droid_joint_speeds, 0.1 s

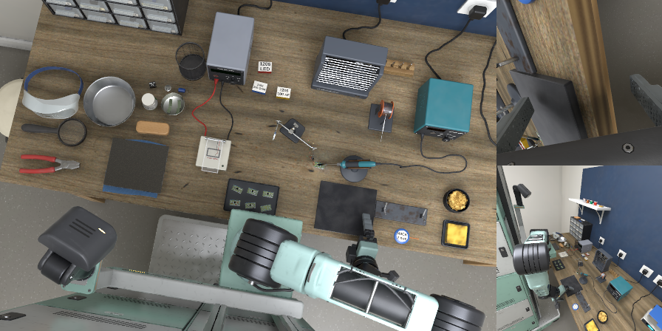R joints 102 68 2 132 99 43 -118, 325 -406 842, 71 0 -71, -71 0 -71, 110. Torso joints 802. Camera 213 -73 2300, 17 1 -99, 16 -99 2

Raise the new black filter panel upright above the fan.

[-0.11, 0.06, -0.10, -0.04, 0.04, 0.11, -0.01, 0.00, 0.006]
